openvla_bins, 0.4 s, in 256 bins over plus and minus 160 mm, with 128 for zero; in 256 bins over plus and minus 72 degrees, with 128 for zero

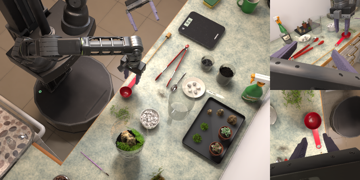R -15 -55 1555, -5 50 87, -86 -46 22, 50. L 57 -333 1588, 38 92 -6, -88 38 29, 110. Camera 2375, -1 -42 -91

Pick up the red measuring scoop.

128 133 143 127 128 128 90 128 128 128 128 128 128 255
